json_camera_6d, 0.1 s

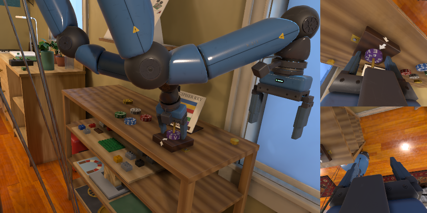R 267 43 563, -8 95 31, 63 29 -72, 94. L 49 92 872, 11 78 62, -88 -21 43, 72. Base. Camera 399, 8 -95 -31
{"right": {"position": [0.267, 0.043, 0.563], "rotation": [0.774, -0.137, 0.618, 0.629, 0.286, -0.723], "gripper": 0.094}, "left": {"position": [0.049, 0.092, 0.872], "rotation": [-0.468, 0.592, -0.656, -0.876, -0.214, 0.432], "gripper": 0.072}, "base": [0.000, 0.000, 0.000]}

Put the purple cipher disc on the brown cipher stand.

{"right": {"position": [0.267, 0.043, 0.563], "rotation": [0.774, -0.138, 0.618, 0.629, 0.286, -0.723], "gripper": 0.094}, "left": {"position": [0.048, 0.094, 0.873], "rotation": [-0.468, 0.591, -0.657, -0.876, -0.213, 0.432], "gripper": 0.032}, "base": [0.000, 0.000, 0.000]}
